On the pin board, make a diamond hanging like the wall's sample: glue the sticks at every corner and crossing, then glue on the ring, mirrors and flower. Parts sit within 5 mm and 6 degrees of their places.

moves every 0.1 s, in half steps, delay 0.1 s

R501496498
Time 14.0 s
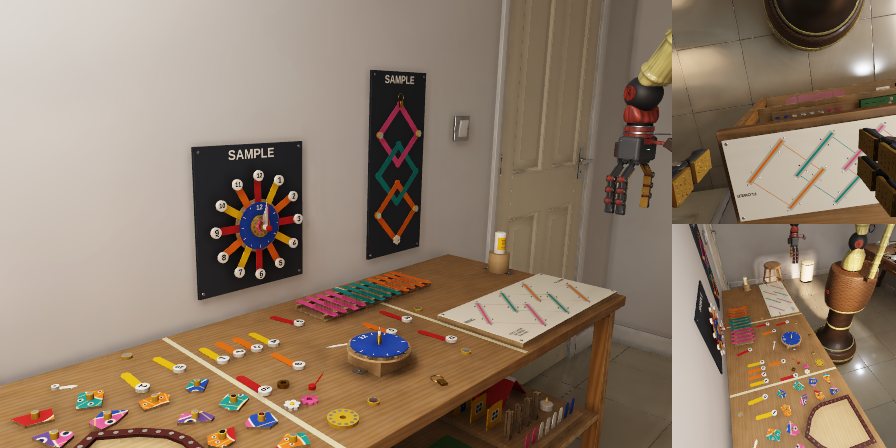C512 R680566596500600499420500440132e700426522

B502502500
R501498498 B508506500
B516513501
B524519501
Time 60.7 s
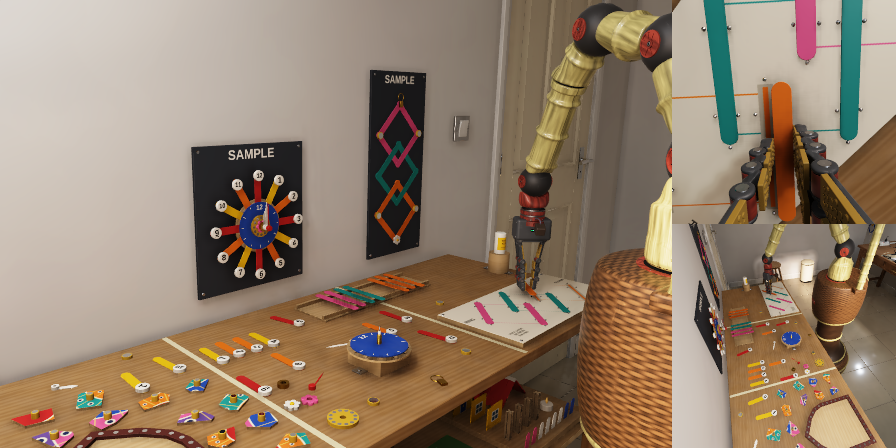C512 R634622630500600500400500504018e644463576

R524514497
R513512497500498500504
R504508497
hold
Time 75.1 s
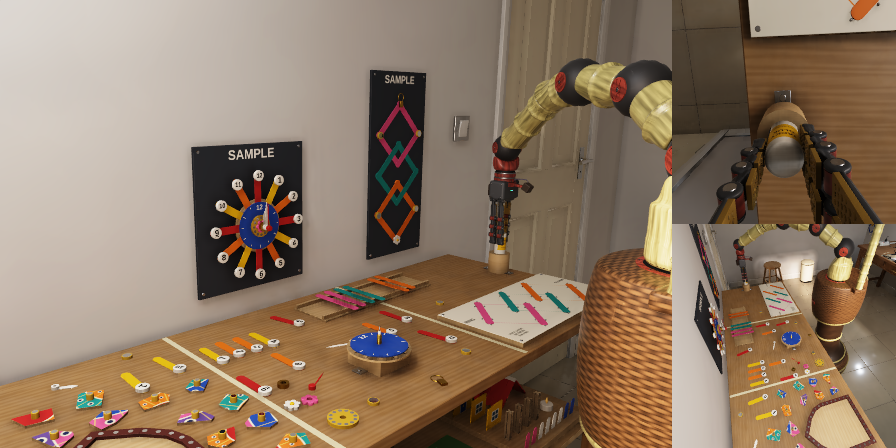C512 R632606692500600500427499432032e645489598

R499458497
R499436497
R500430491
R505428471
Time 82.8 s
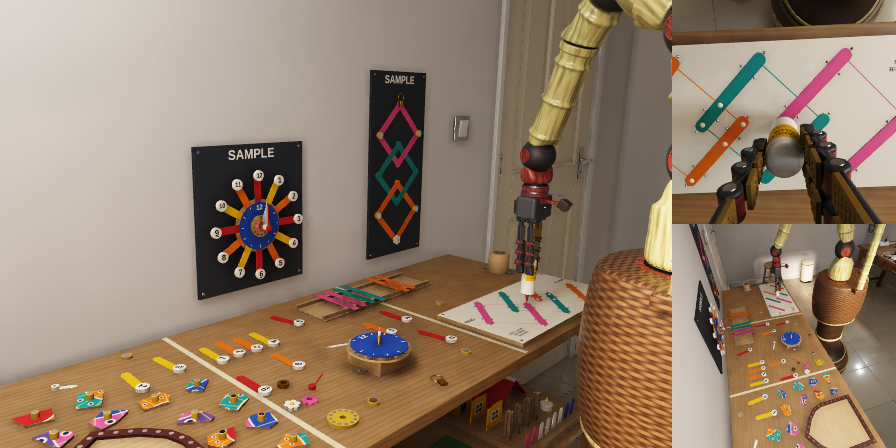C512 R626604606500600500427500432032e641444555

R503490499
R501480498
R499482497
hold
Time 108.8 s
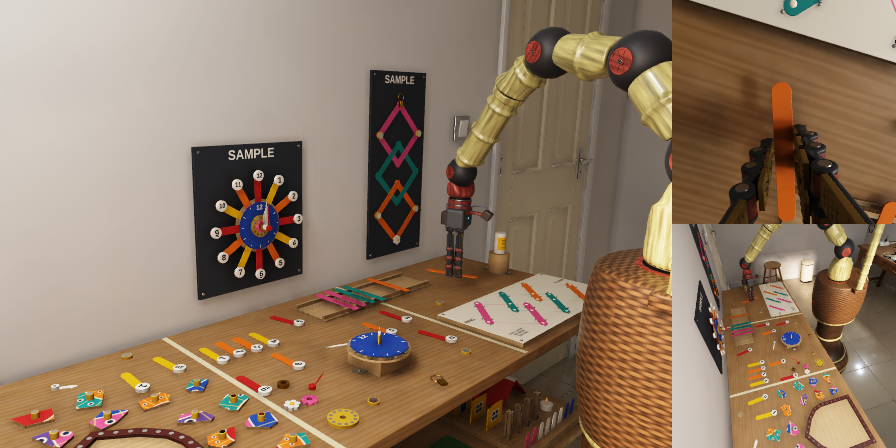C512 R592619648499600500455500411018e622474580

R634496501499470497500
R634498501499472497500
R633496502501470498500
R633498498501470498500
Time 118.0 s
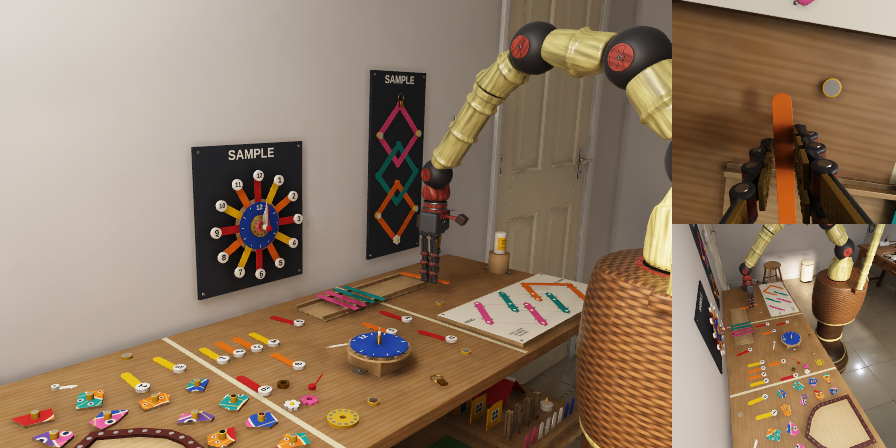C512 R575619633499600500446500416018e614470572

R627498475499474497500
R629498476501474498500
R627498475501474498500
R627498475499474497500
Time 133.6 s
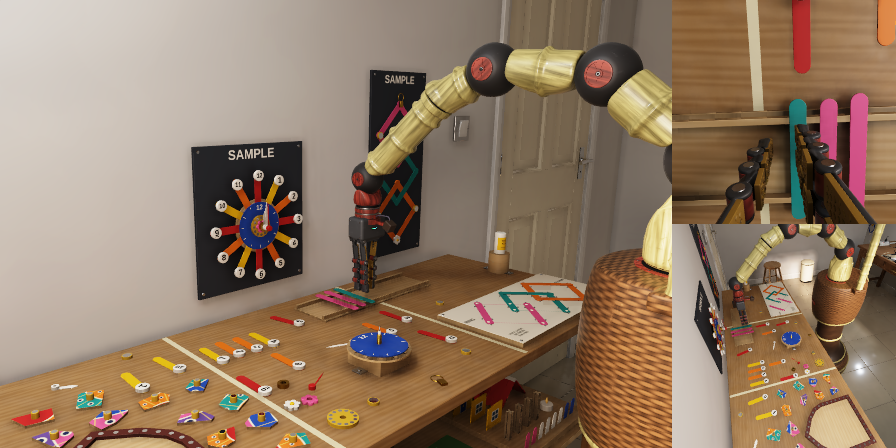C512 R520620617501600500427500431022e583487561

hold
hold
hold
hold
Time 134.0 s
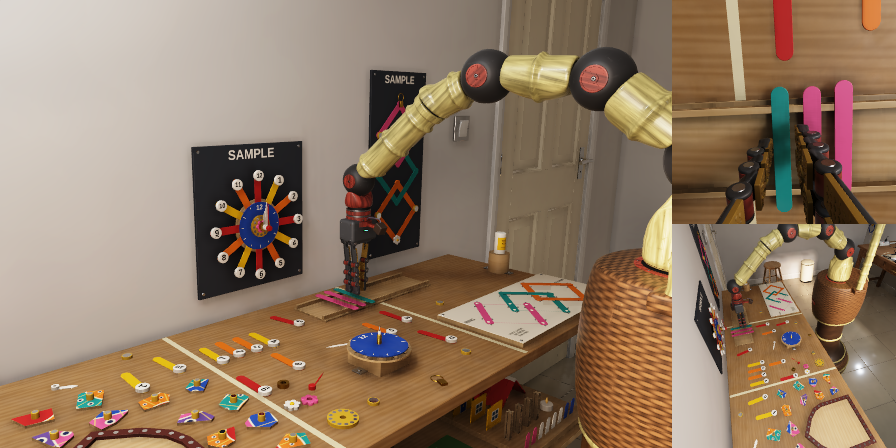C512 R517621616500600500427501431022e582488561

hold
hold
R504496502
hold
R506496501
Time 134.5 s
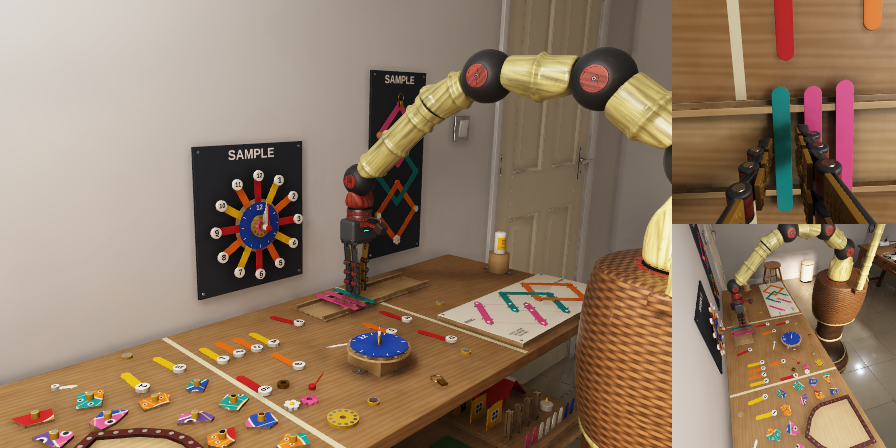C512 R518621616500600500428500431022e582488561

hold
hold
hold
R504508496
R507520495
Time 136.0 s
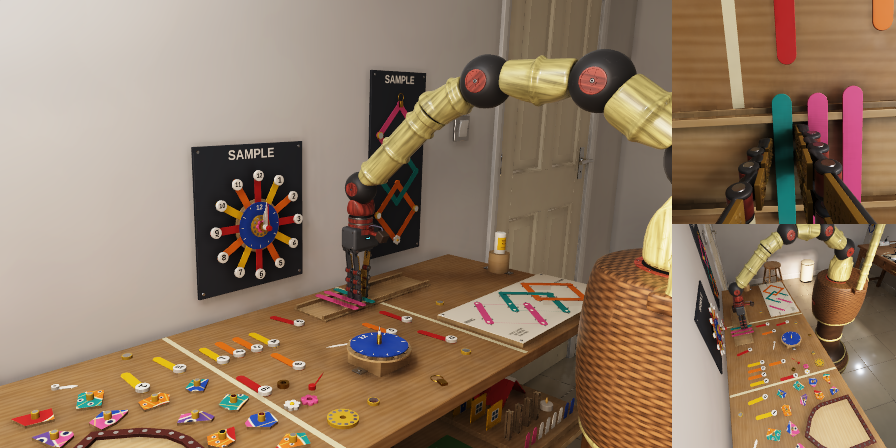C512 R519626616500600500427501432022e582490561

hold
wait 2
R503496499499500502497
hold
hold
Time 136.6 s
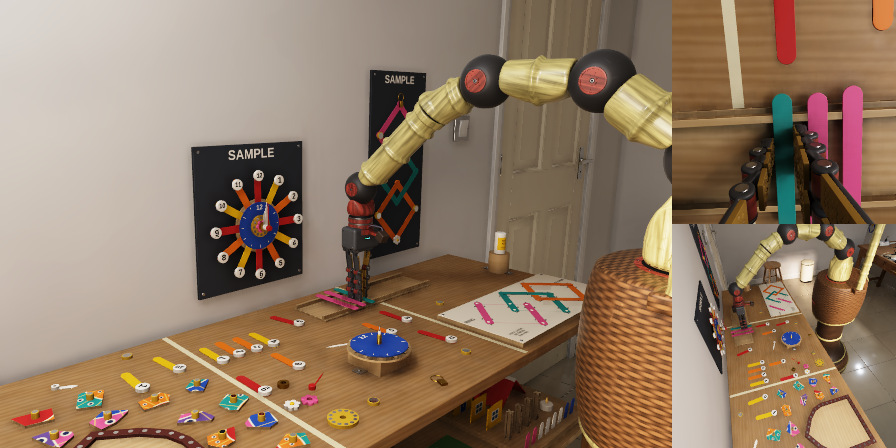C512 R519626616500600500427500432018e582490562

hold
R507476499
R517458497500498500500
R555456492500488500500
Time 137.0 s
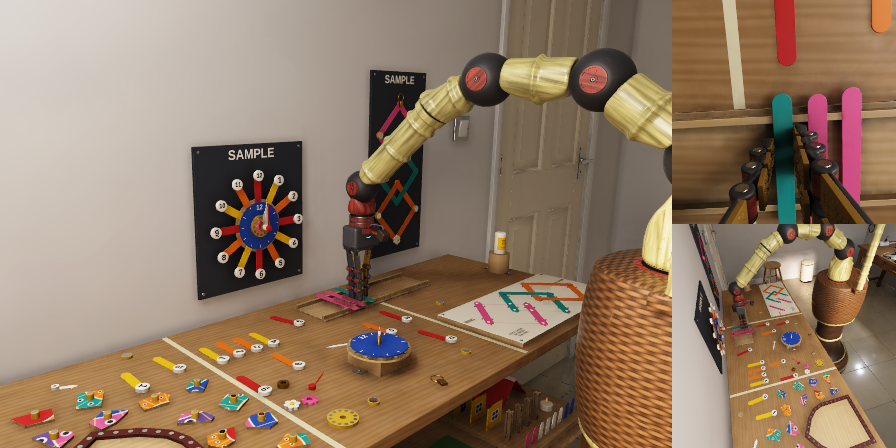C512 R520622616500600500427500431018e583487561

R598474483500480500500
R627486479500474500500
R630492478500474500500
R631498476499474497500
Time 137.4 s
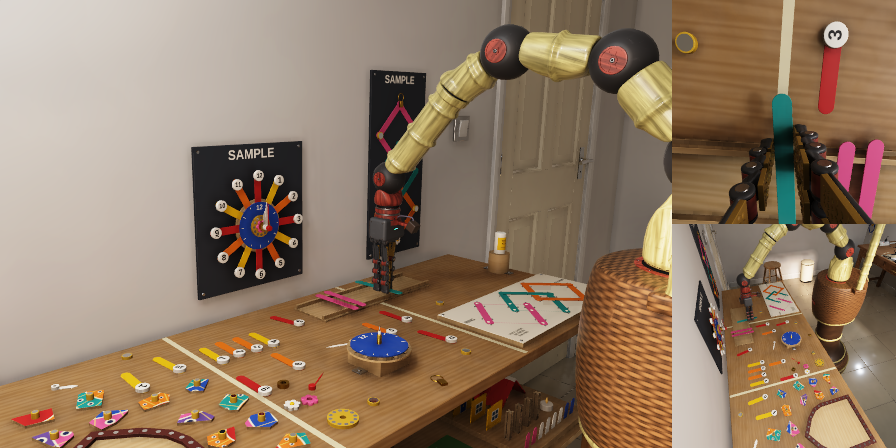C512 R542619612499600501439500421018e594473560

R631500476499474497500
R630498478499474497500
R632496479499474497500
R632496479499474497500
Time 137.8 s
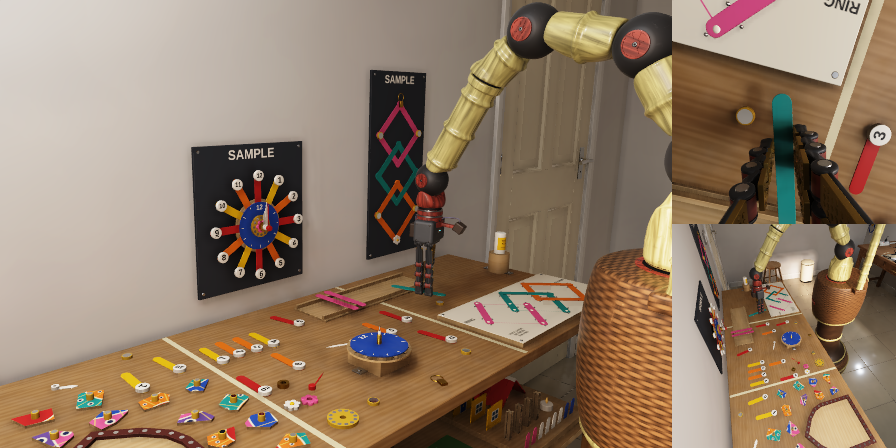C512 R564619608499600500453500412018e604466559

R632498479500472500500
R632500477500472500500
R632498479499474497500
R630496478499474497500
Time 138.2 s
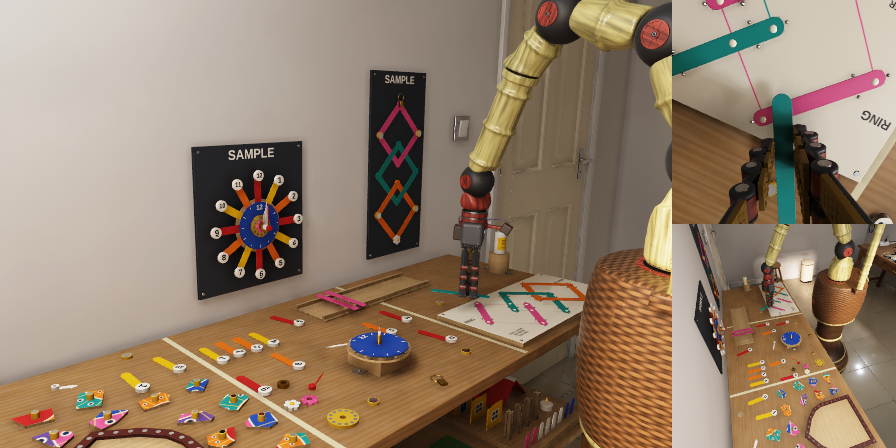C512 R594619603499600500472500404018e621457560

R630498478499474497500
R630500478501474498500
R627500479501474498500
R610502482499480497500
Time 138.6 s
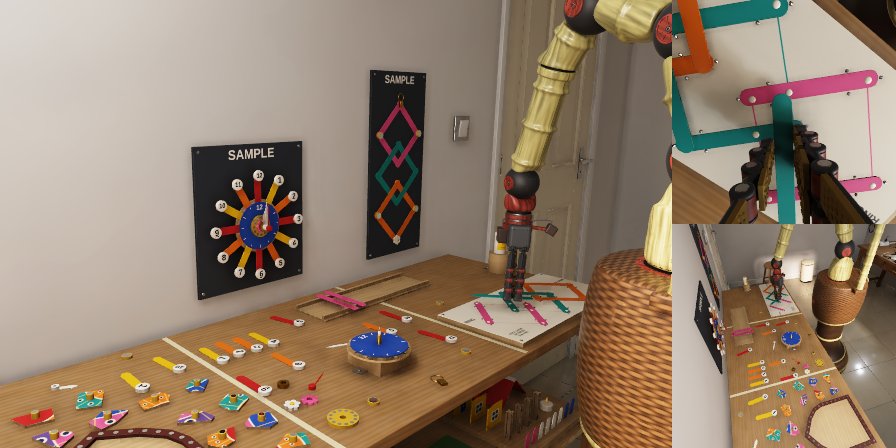C512 R617619599499600500488500401018e632454560

R590506485499486497500
R570512490
R554516491
R530510495
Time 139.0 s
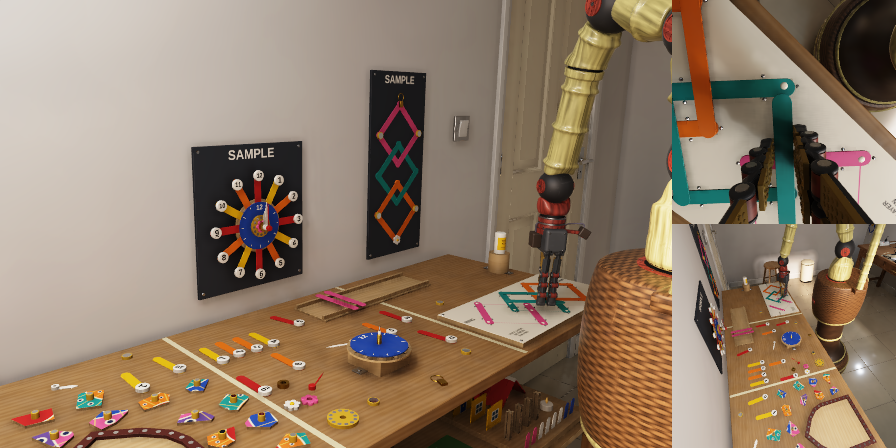C512 R634621596499600500497500400018e643453561

hold
R500496500
hold
hold
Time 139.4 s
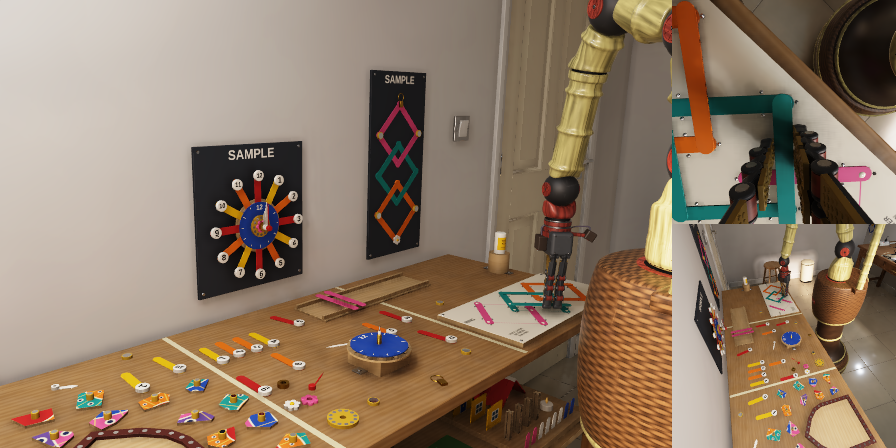C512 R637622595500600500497500400018e645454562

hold
hold
R499496497
hold
hold
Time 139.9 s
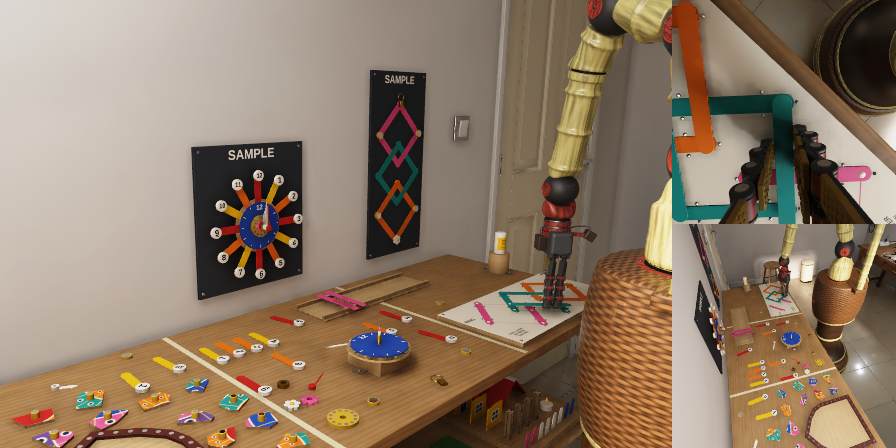C512 R637622595500600500497500400018e644454562

hold
R501506498
R501512498
R502514496
R501510498500498500504
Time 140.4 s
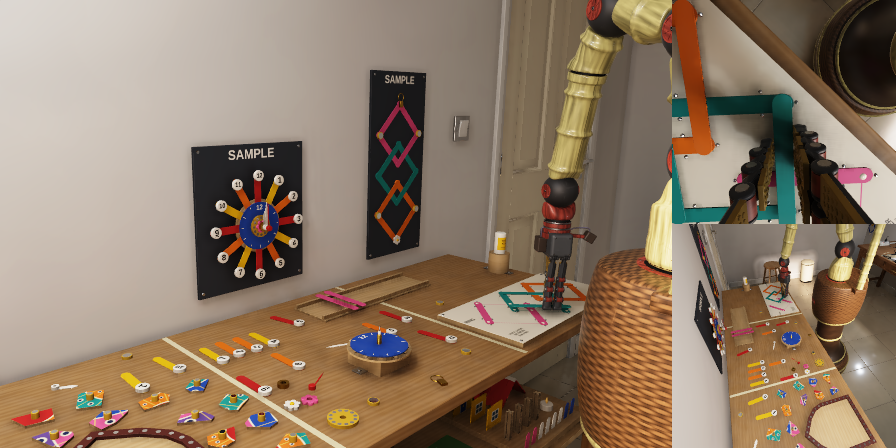C512 R637624595500600500497500400018e644455563

R502506496
hold
hold
hold
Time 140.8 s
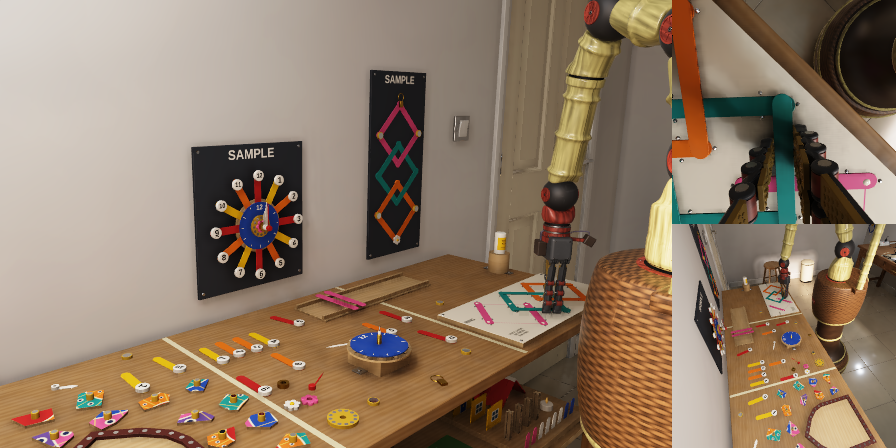C512 R637625595500600500498500400020e644456564

hold
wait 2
R499480497
R487462498500502500500
R450458506502510501500
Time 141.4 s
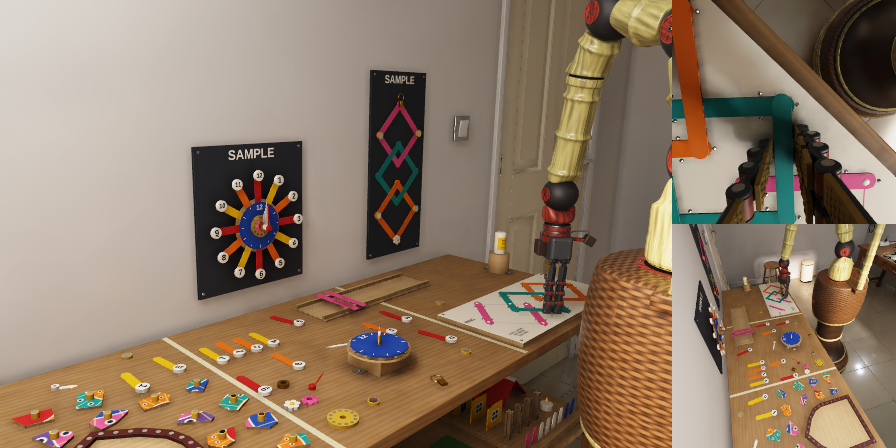C512 R637623595500600500498500400022e644454562

R412470509500518500500
R384486513500522500500
R377494514500524500500
R375498513500524500500
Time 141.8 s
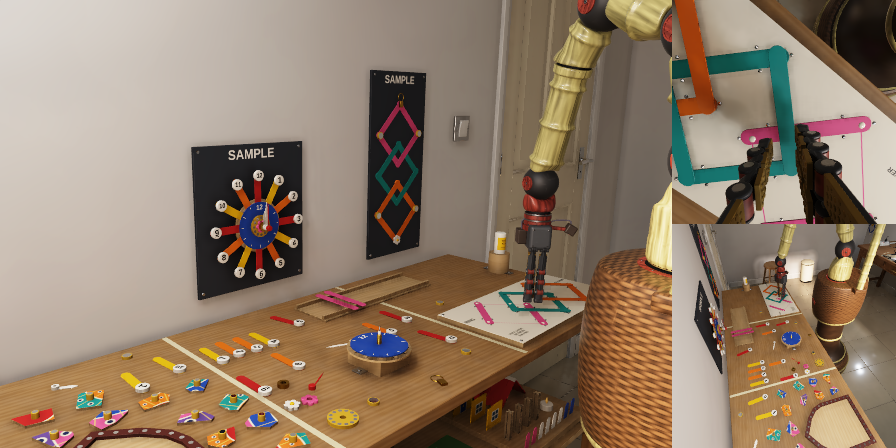C512 R619619598501600500485500401022e632453559

R377496512499524502500
R375496513501524503500
R376496516501524503500
R377498514501524503500
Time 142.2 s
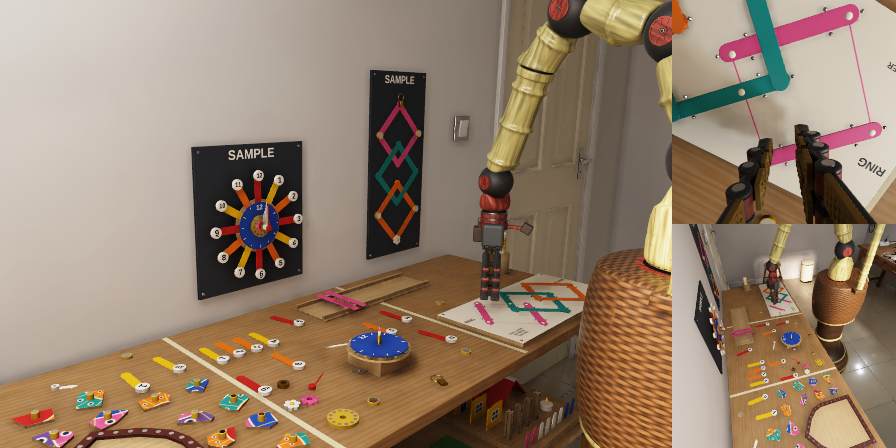C512 R597619600501600500471500404022e621456558

R377498514500524504500
R377498514500524504500
R377496514499524502500
R378496515499524502500
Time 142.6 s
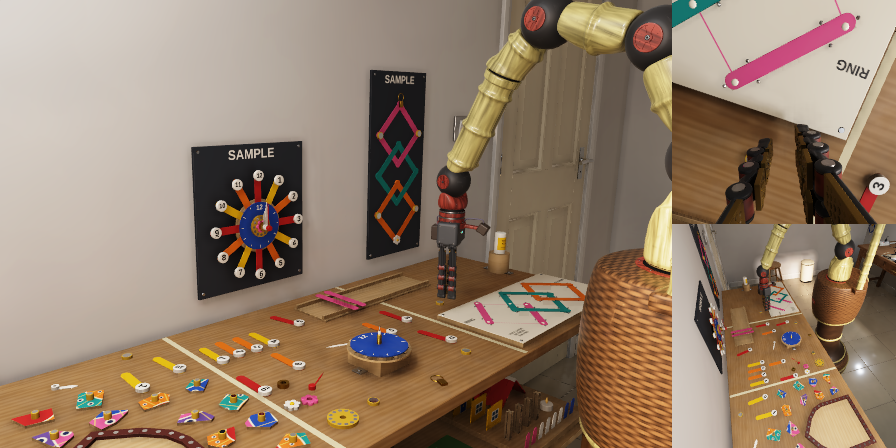C512 R571619603501600500455500411022e608462558

R378496515501524503500
R378496515501524503500
R378496515501524503500
R380496516501524503500
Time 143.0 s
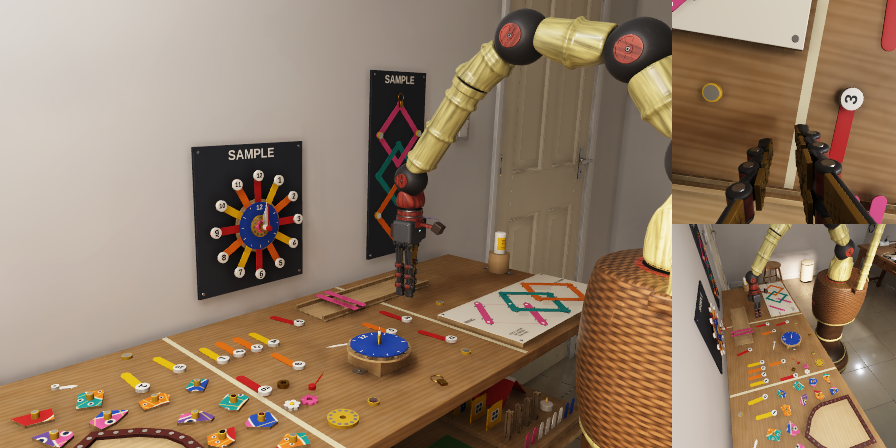C512 R546619606501600500441501419022e596470557

R385498514501522503500
R400500512501518503500
R419502510501512503500
R437504509
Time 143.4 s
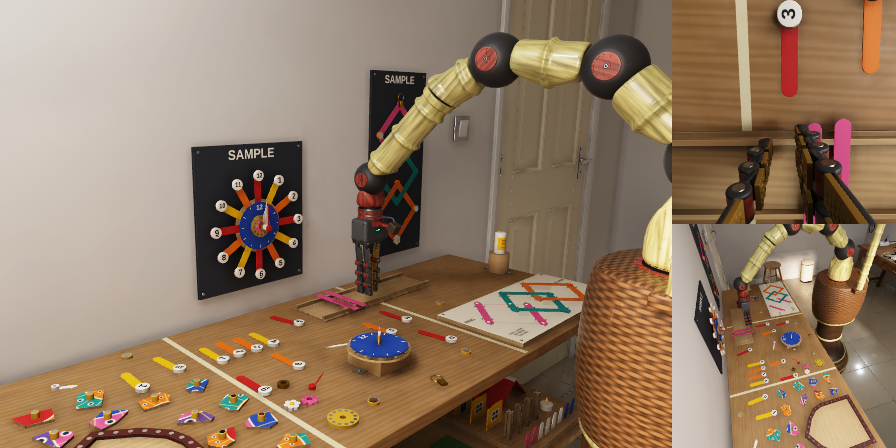C512 R522619610501600500429501429022e584481558

R453506505
R474504503
hold
hold
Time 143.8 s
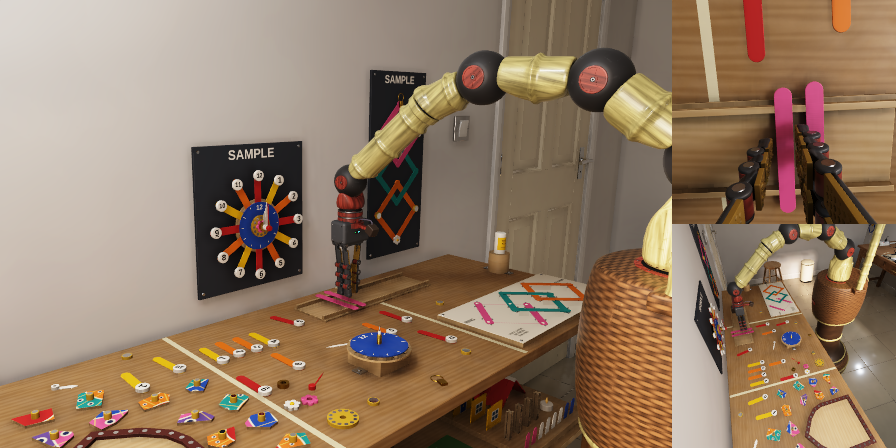C512 R511621611501600500428501431022e579489558

hold
hold
hold
R504498500
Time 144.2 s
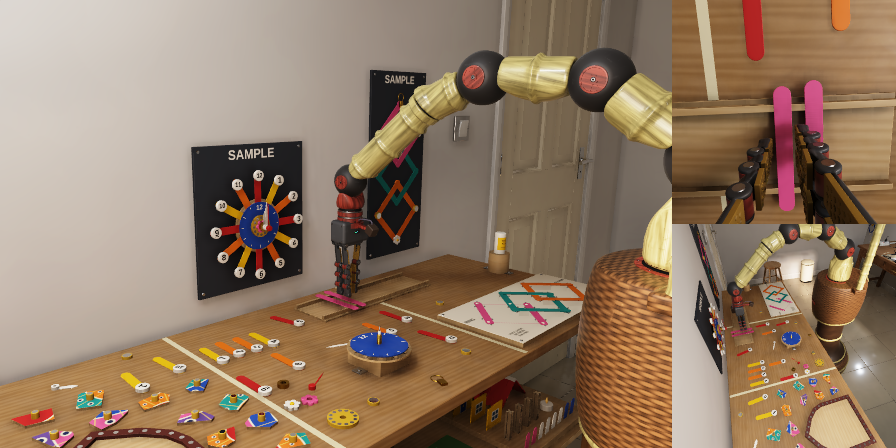C512 R512621611500600500428500431022e579489558

hold
hold
hold
hold
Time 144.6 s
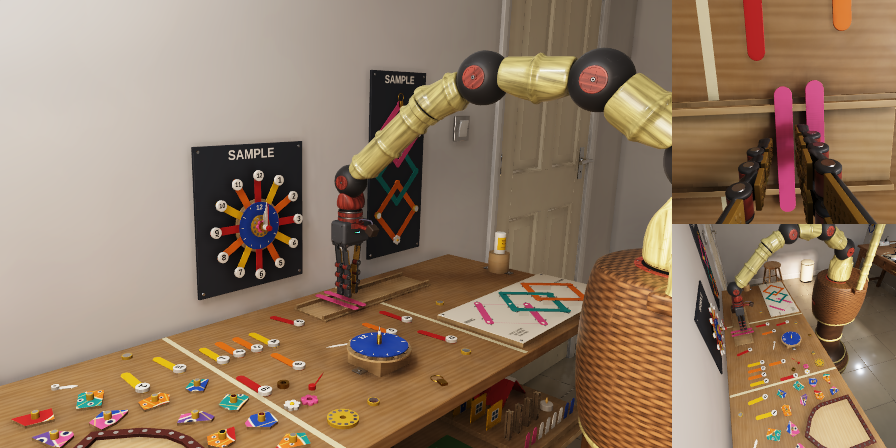C512 R512621611500600500428500431022e579489558

R490502511
R480506521
R471512530
R471512530
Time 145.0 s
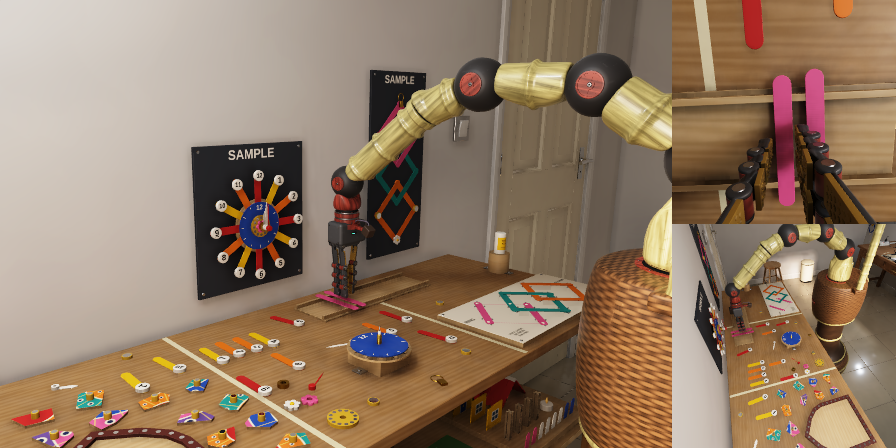C512 R509622614500600500428500431022e578492559

R483514520
R495510509
R502504501
hold
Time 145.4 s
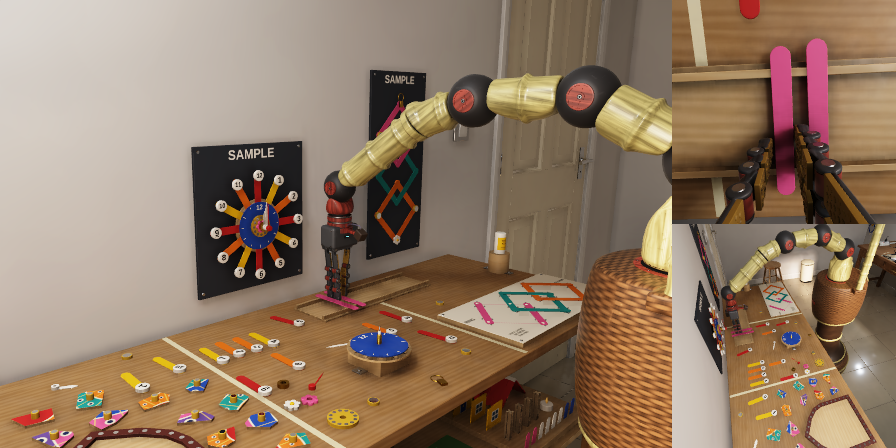C512 R505625618500600500428500431022e576500561

hold
R503496499500500500494
hold
hold
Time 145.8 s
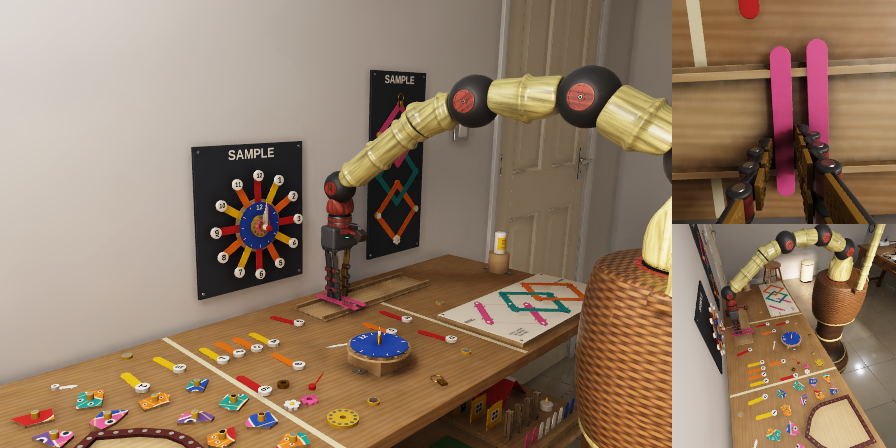C512 R505626618500600500428500431022e576501561

R503496499
hold
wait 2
R503496499500500500497
Re495512506
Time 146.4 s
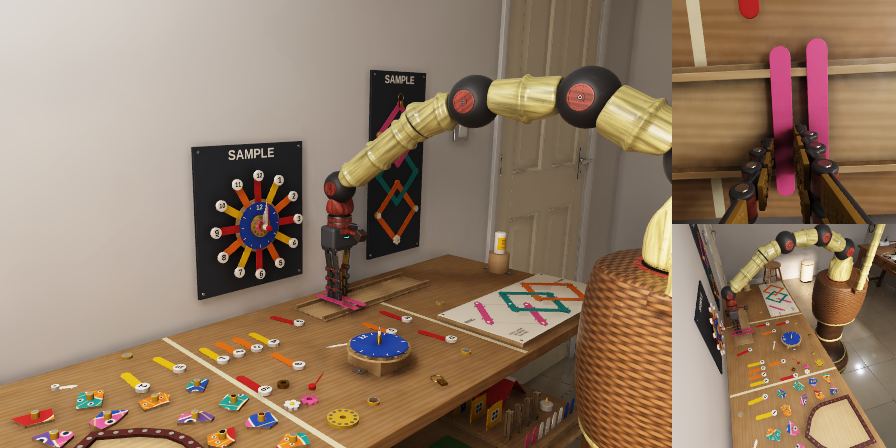C512 R505626618500600500428500431018e576501561

hold
hold
hold
R507476499
R517460497
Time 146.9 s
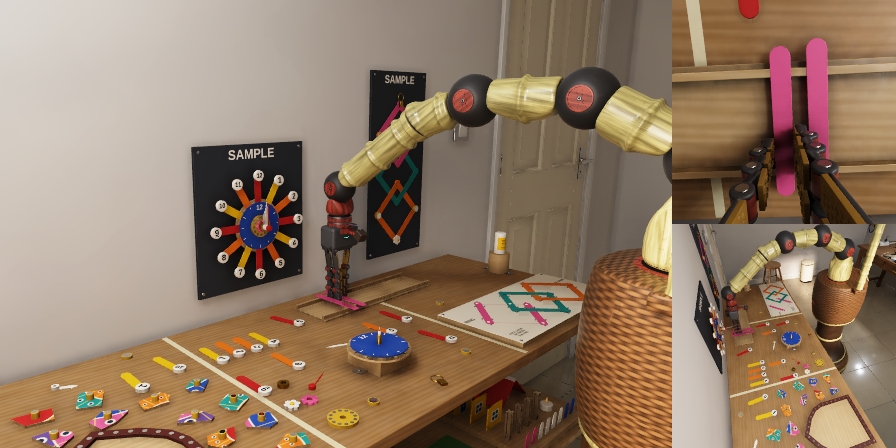C512 R505626618500600500428500431018e576500561

R551454497499490502500
R592470491500478500500
R620484489500472500500
R625492487500470500500
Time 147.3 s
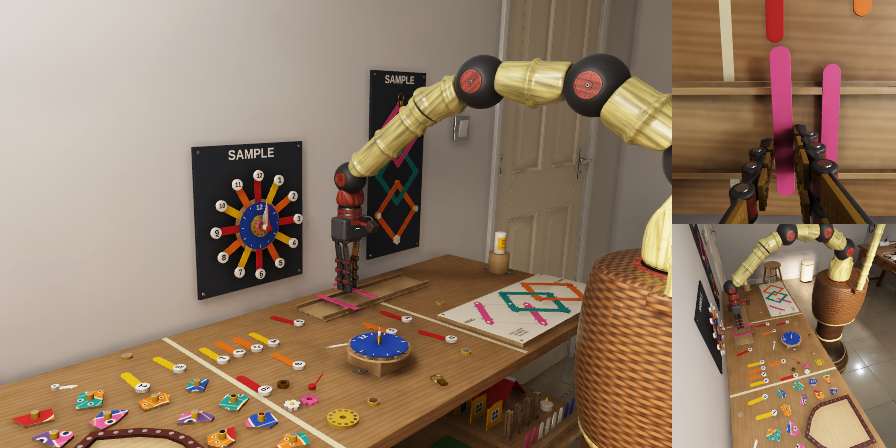C512 R514619617500600500433500426018e581488561

R628498486498470499500
R625498487499468497500
R625498487499470497500
R625496487499470497500
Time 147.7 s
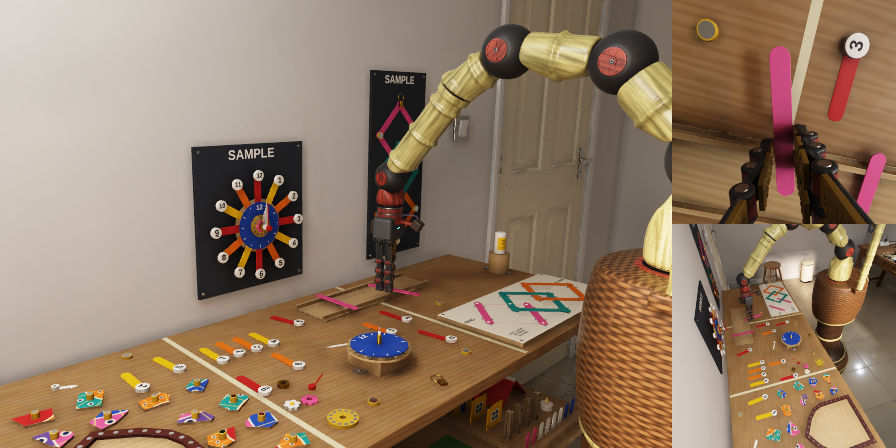C512 R540619614499600500450500413018e593474561

R628496486499470497500
R628496486500470500500
R628498486500470500500
R625498487499470497500
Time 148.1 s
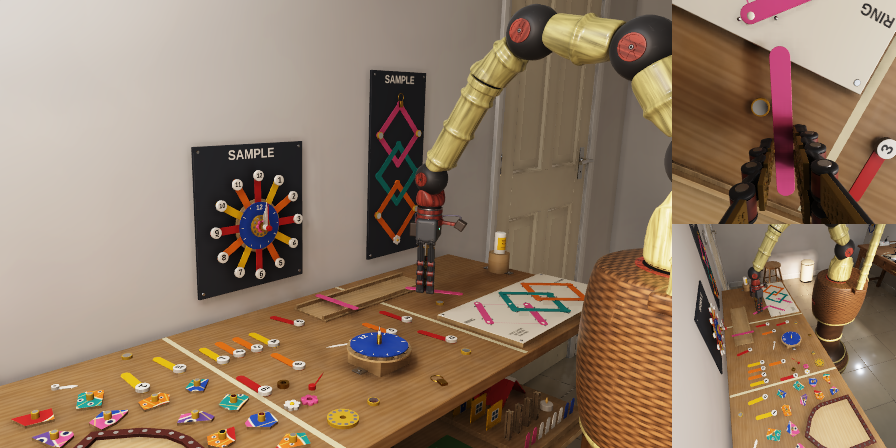C512 R565619611499600500469500405018e606465561

R623498488499468497500
R618500488501470498500
R606504491501478498500
R588508491499486497500
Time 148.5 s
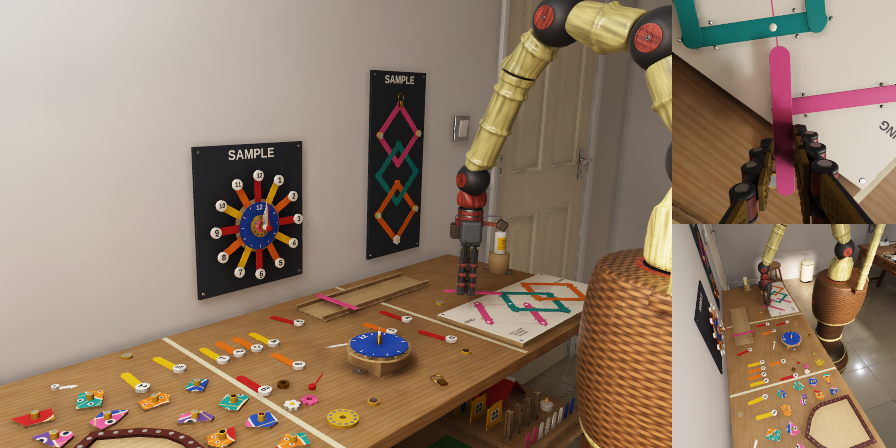C512 R593619608499600500493500400018e621458563

R566514493
R549514496
R528508498501500498500
R511502496
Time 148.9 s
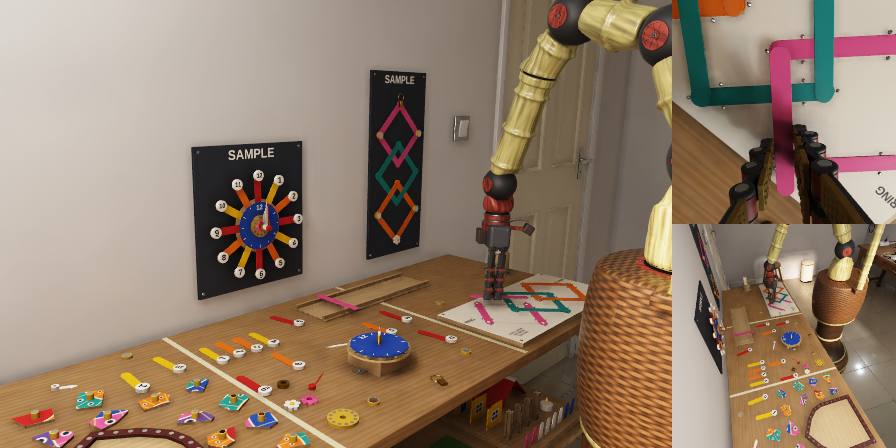C512 R604622607500600500497500400018e626459564

hold
hold
hold
hold
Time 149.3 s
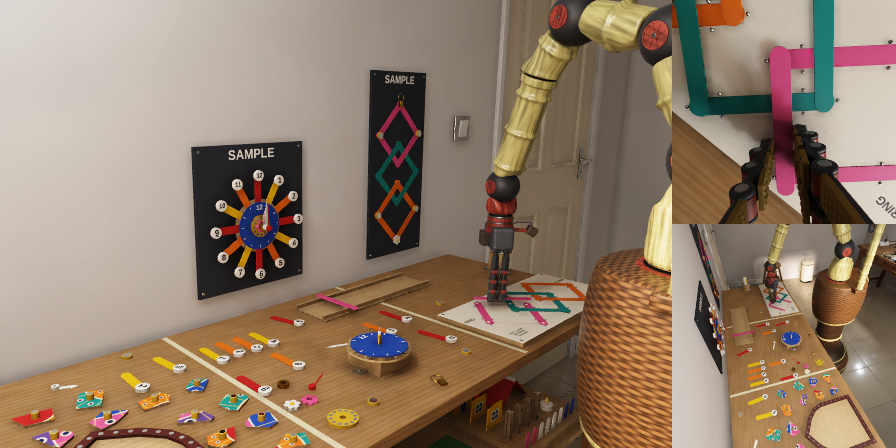C512 R605622607500600500497500400018e626459565

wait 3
R501504498
R501512498
R504514497500498500500
R503510499500498500504
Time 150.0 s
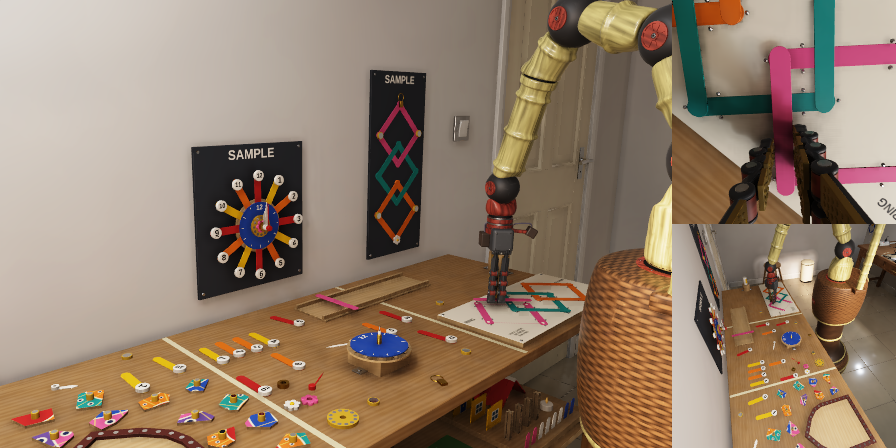C512 R605624607500600500497500400018e625461566

hold
R501500498
hold
hold
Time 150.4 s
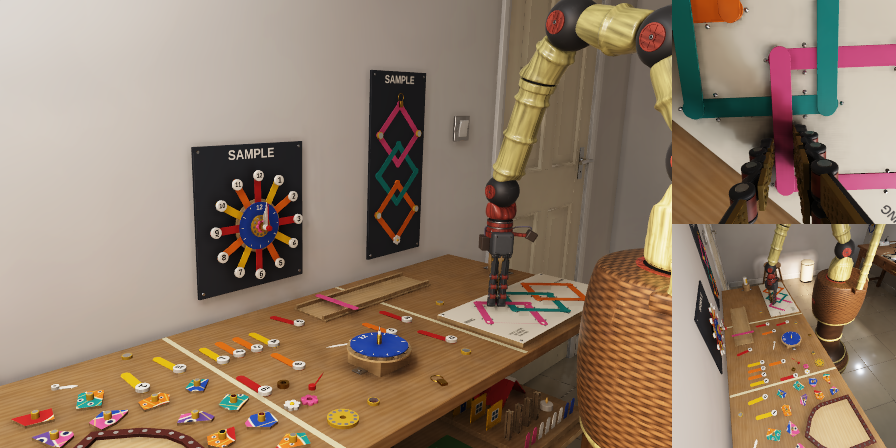C512 R606625607500600500498500400018e625461566

hold
hold
R498480499
R487462498500502500500
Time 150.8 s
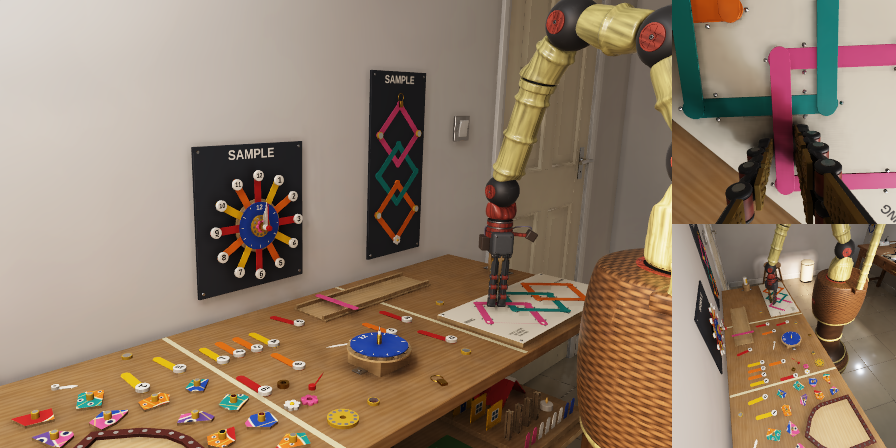C512 R606625607500600500498500400022e625461566

R452458498502512501500
R413472494500522500500
R386486494500528500500
R377494496500530500500
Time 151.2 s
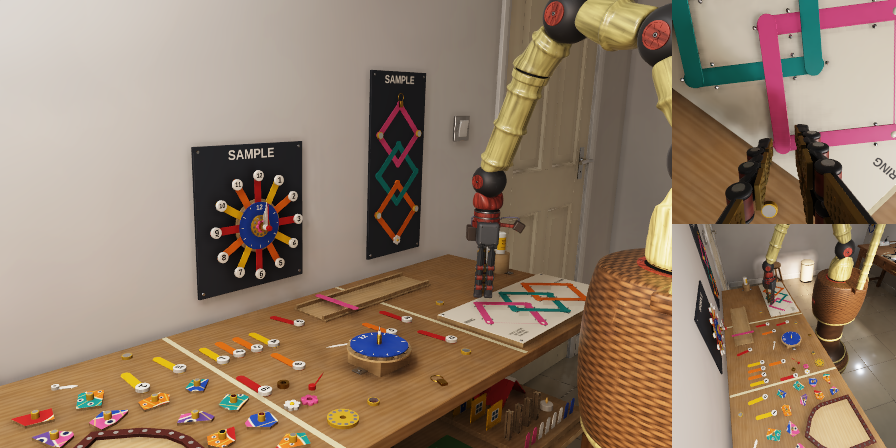C512 R594619606500600500487500401022e621458562

R377498494499530502500
R377496494499530502500
R379494495501530503500
R378496497501530503500
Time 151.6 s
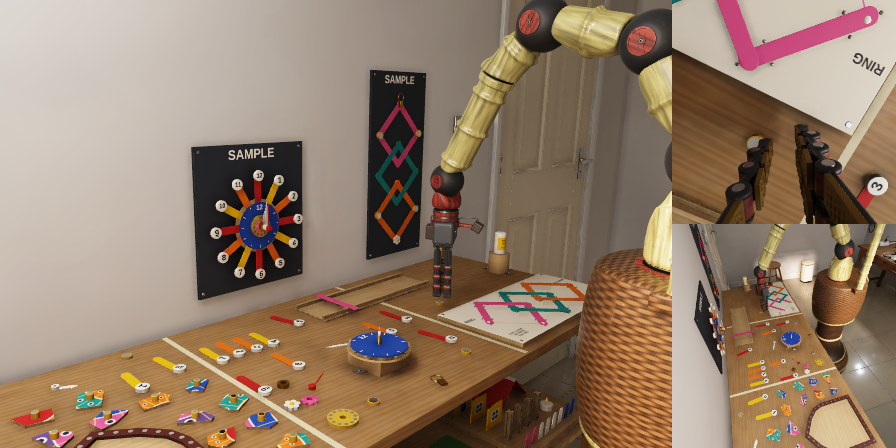C512 R565619606501600500464501407022e605464559

R378496497501530503500
R378496497499530502500
R379496495501530503500
R381496496500530504500
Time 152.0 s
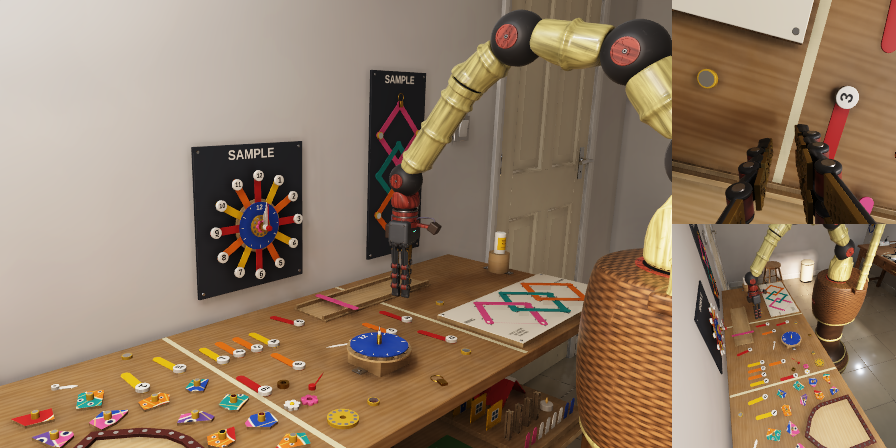C512 R543619605501600500448501415022e595469557

R381496496500532504500
R385496498501530503500
R401500497501522503500
R419502497501514503500
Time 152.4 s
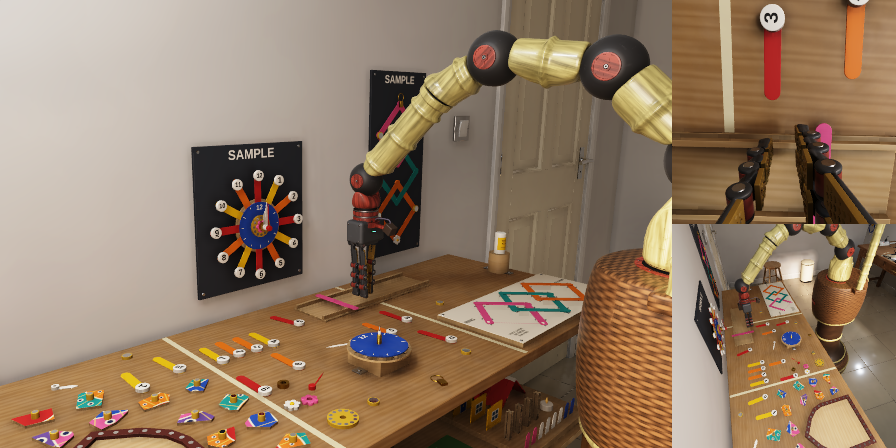C512 R516619605501600500430501429022e581482555

R438504498
R453504499499502502500
R476504499
hold
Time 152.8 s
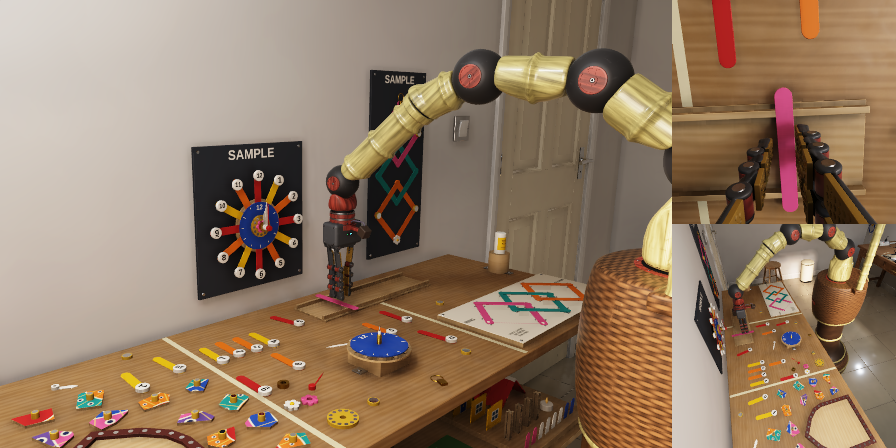C512 R506621604501600500428500431022e576490554

R503496499
hold
hold
hold
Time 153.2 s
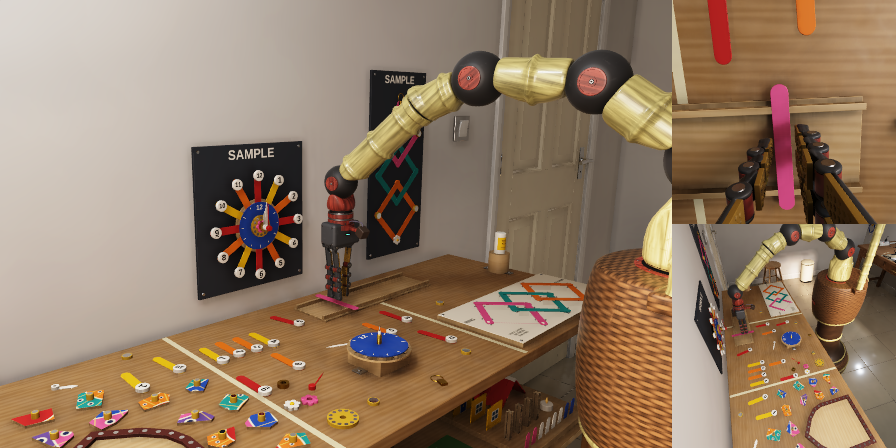C512 R506621604500600500428500431022e576489554

hold
R504496500
R504496500
hold
hold
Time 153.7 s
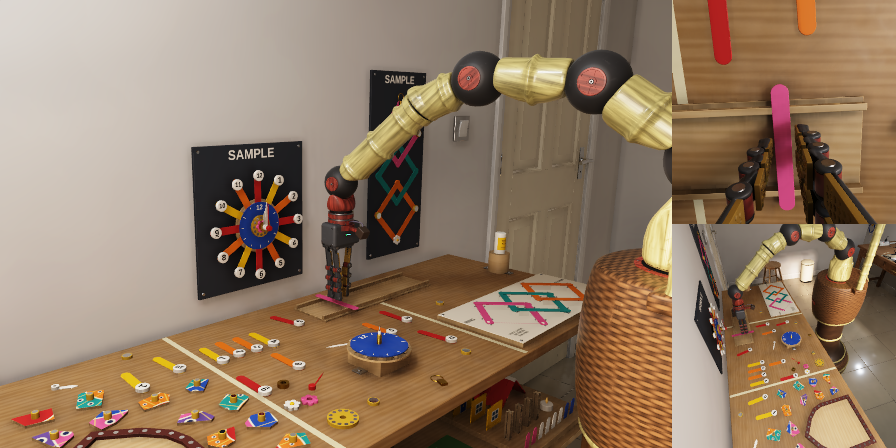C512 R506621605500600500428500431022e576489555

R501508503502498501500
R500520504502496501500
R501524503
R501516503
hold
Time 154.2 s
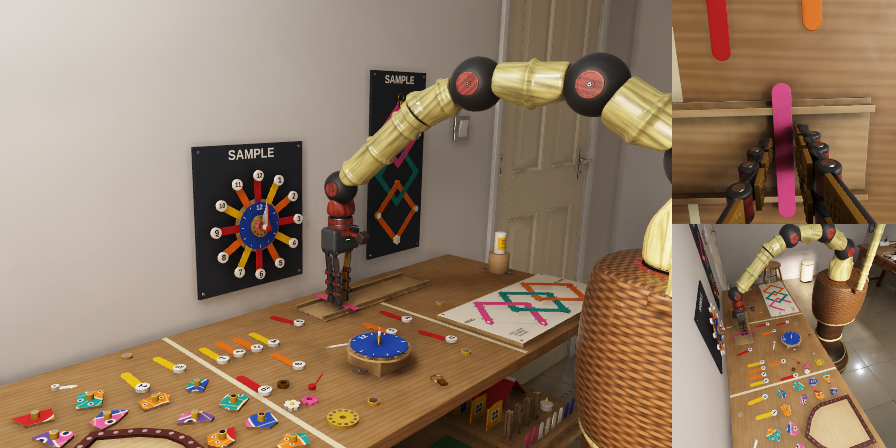C512 R505625605500600500429500430022e575493555

R504500500
hold
R503496499500500500494
R503496499
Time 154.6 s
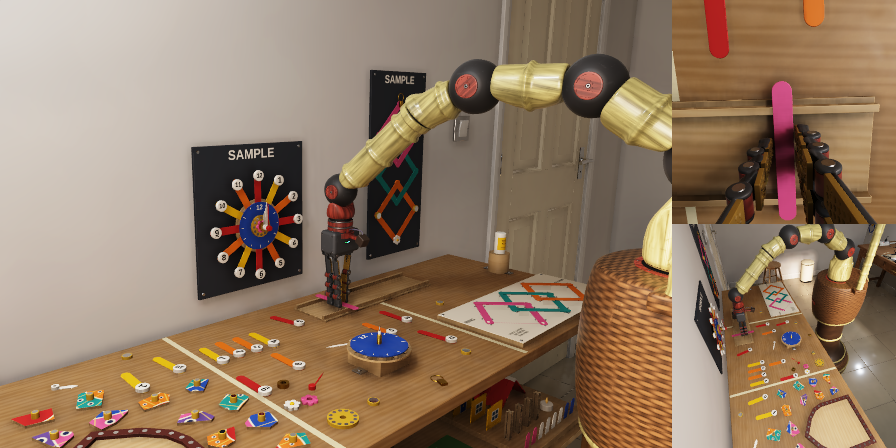C512 R505626605500600501429500430022e575493555

hold
hold
hold
hold
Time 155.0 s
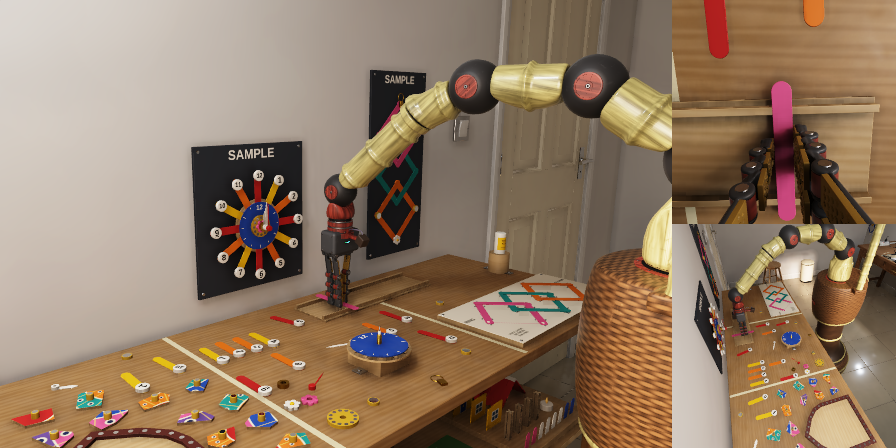C512 R505626605500600500429500430018e575493555

R503496499500500500497
R503494499
R505478498
R513460496500498500500
R547456486499490502500
R586468476500482500500
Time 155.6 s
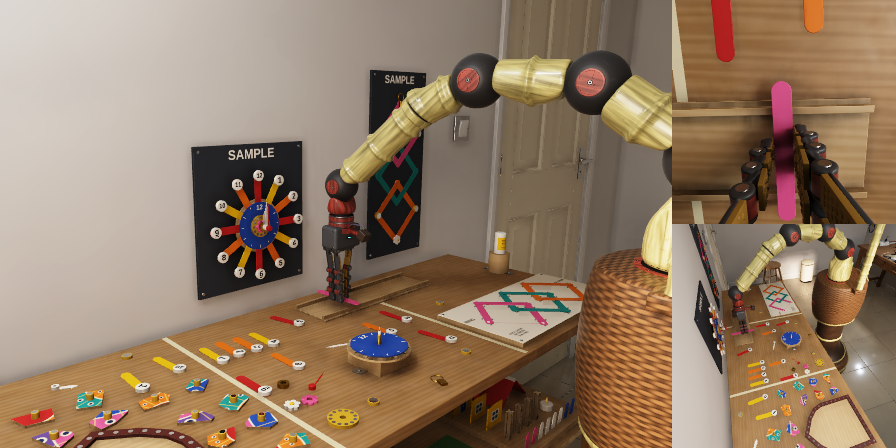C512 R507621605500600501430500429018e576490555

R614484470500476500500
R619492468498474499500
R620498467498474499500
R620498467499474497500
